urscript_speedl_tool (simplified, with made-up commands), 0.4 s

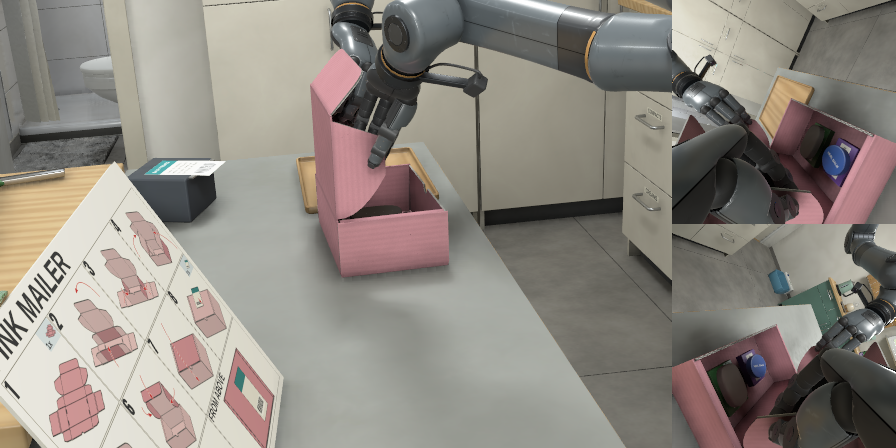R -8 373 1484, -39 90 -17, 38 -1 -92, 0, tips 17 38 123, 24 52 123, 6 52 124, -13 52 120. L 25 373 1256, -42 91 2, -8 -1 -100, 0, tips 17 -39 122, 24 -53 124, 6 -53 124, -13 -53 120. Base. Camera 1321, -2 35 94, 100 7 0

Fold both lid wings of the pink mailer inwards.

right: speedl(in_tool([-0.001, -0.001, 0.001, -0.01, -0.01, -0.01]), a=5)
right: rq_move(255)
right: set_thumb([0.000, 0.000, 0.000])
right: set_index([0.000, 0.000, 0.000])
right: set_middle([0.000, 0.000, 0.000])
right: set_ring([0.000, 0.000, 0.000])
left: speedl(in_tool([-0.001, 0.002, -0.001, 0.02, 0.00, 0.03]), a=5)
left: rq_move(255)
left: set_thumb([0.000, 0.000, 0.000])
left: set_index([0.000, 0.000, 0.000])
left: set_middle([0.000, 0.000, 0.000])
left: set_ring([0.000, 0.000, 0.000])
set_base([0.000, 0.000, 0.000])
